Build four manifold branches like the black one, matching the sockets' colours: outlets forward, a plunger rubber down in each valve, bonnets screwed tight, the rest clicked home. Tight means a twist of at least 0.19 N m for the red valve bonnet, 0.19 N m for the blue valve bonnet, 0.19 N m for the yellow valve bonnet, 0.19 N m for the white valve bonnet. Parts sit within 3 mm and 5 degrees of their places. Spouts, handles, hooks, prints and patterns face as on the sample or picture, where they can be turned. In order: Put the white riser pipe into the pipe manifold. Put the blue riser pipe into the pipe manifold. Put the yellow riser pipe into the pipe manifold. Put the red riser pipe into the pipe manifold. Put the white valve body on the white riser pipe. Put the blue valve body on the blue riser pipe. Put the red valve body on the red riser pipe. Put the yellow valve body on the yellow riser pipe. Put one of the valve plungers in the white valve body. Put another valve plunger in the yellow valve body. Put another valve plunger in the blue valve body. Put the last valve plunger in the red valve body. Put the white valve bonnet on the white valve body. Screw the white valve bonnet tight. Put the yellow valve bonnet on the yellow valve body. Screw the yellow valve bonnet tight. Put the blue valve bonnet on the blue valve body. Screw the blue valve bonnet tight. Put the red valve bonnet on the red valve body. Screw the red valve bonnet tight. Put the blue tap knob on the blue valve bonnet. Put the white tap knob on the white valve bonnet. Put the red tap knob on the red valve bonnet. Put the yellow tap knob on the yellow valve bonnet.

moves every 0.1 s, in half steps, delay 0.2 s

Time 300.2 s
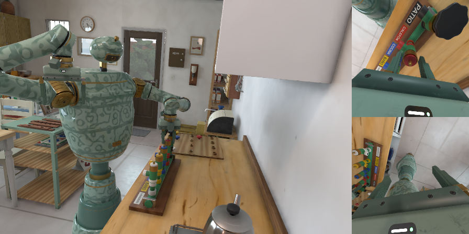C515 R402549441500600500409500458110e342528420 L497612523500600500590500544046e517569591

L498498501500392500500
L498500501500394500500
L500500500500392500500
L500498500500392500500
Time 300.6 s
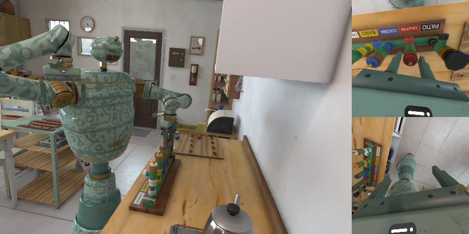C515 R402549441500600500409500458110e342528420 L497612523500600500529500596046e518563592

L499498503500392500500
L499498503500392500500e503478501
L500498500500392500500
L500500500500392500500
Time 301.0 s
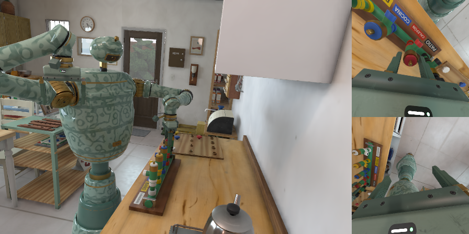C515 R402549441500600500409500458110e342528420 L497612523500600500449500586046e519557592

L500500500500392500500
L498498501500392500500
L498498501500392500500
L498498501500394500500
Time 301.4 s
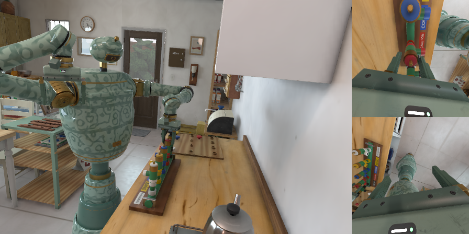C515 R402549441500600500409500458110e342528420 L497612523500600500402500520046e520551592

L500498500500392500500e500482500
L500498500500392500500
L498500501500392500500
L498500501500392500500
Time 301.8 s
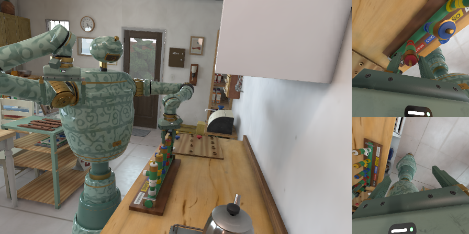C515 R402549441500600500409500458110e342528420 L497612523500600501419501442046e519546591

L500500500500392500500
L500498500500392500500
L500498500498392501500
L498498501498400501500
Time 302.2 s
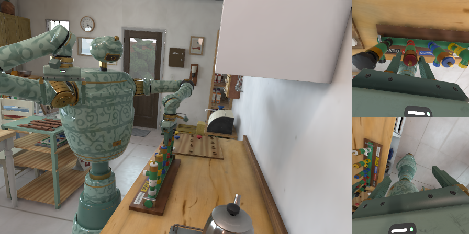C515 R402549441500600500409500458110e342528420 L497612523500600501488501401046e519540590

L498498501500438500500
hold
L500500500500498500500
L501500502500500500460
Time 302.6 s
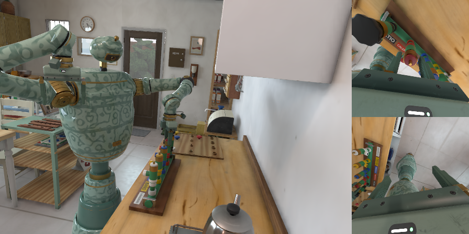C515 R402549441500600500409500458110e342528420 L497612523500600500535500406046e519537589

L501500502500500500460
L500500500500500500465
hold
L500500500500508500500
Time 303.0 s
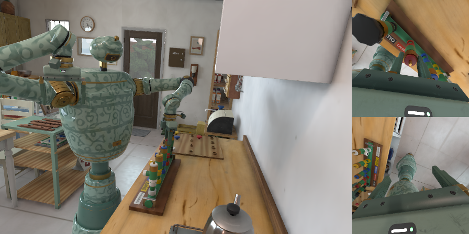C515 R402549441500600500409500458110e342528420 L497612523500600500535500406036e519537589

L500500500500546500500
L500500500500588500500
L500500500500606500500e504534505
L500500500500606500500
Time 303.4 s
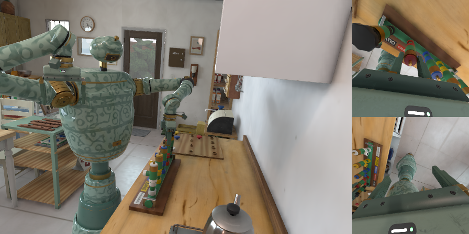C515 R402549441500600500409500458110e342528420 L497612523500600500501500400036e519539590

L500500500500608500500
L500500500500608500500
L500500500500608500500
L500500500500608500500
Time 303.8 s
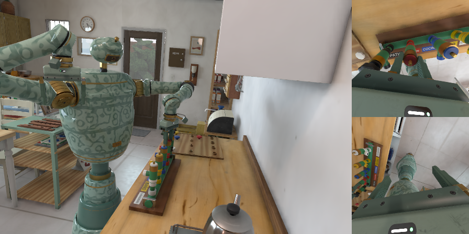C515 R402549441500600500409500458110e342528420 L497612523500600501428500431036e520546591

L500500500500608500500
L500500500500608500500
L500500500500608500500
L500500500500608500500
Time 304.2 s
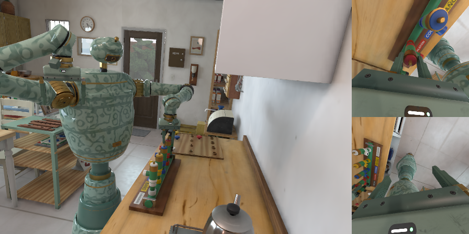C515 R402549441500600500409500458110e342528420 L497612523500600501400500507036e520551591

L500500500500608500500
L500500500500606500500
L500500500500608500500
L500500500500608500500e496532502
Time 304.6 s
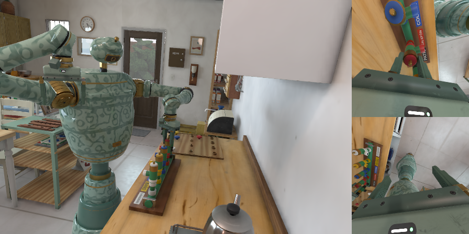C515 R402549441500600500409500458110e342528420 L497612523500600501437500578036e519556592

L500500500500608500500
L500500500500610500500
L500500500500608500500
L500500500500606500500
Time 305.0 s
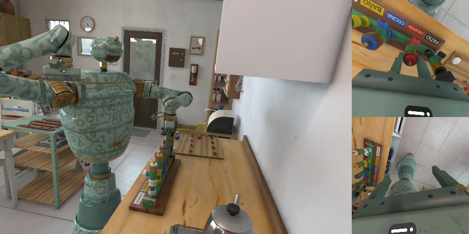C515 R402549441500600500409500458110e342528420 L497612523500600500516500599036e519562592

L500500500500608500500
L500502500500608500500e493534499
L500502500500608500500
L500502500500608500500
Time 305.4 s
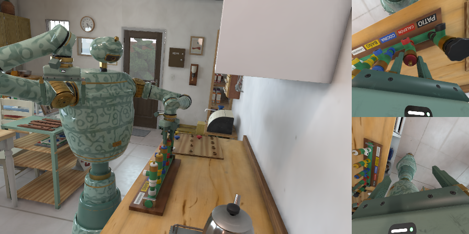C515 R402549441500600500409500458110e342528420 L497613523500600500583500556036e517568591

L500502500500608500500
L500502500500608500500e490532496
L500502500500608500500
L500502500500600500500
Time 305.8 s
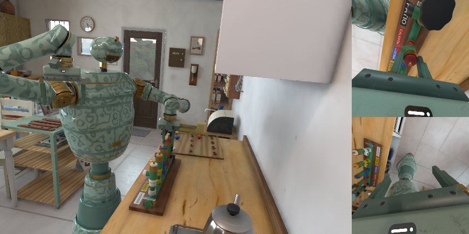C515 R402549441500600500409500458110e342528420 L497613523500600500597500476036e516575591

L500502500500562500500
hold
hold
L500502500500500500500
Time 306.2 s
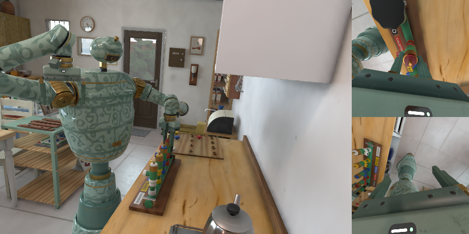C515 R402549441500600500409500458110e342528420 L497613523500600500575500434036e514578590

hold
L500502500500500500510
hold
hold
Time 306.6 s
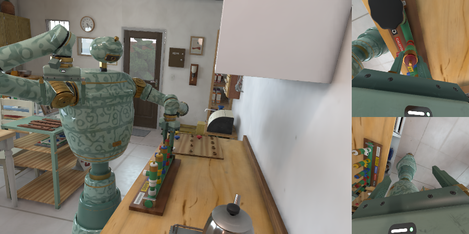C515 R402549441500600500409500458110e342528420 L497613523500600500574501433046e514579590

hold
L498498501500490500500e497504499
L500498500500452500500
L500500500500414500500
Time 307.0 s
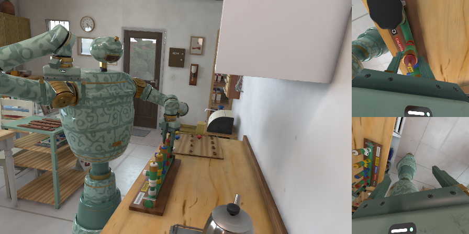C515 R402549441500600500409500458110e342528420 L497613523500600500577501436046e514579590

L501500502500396500500
L499498503500392500500
L498498501500392500500e510472503
L500498500500392500500
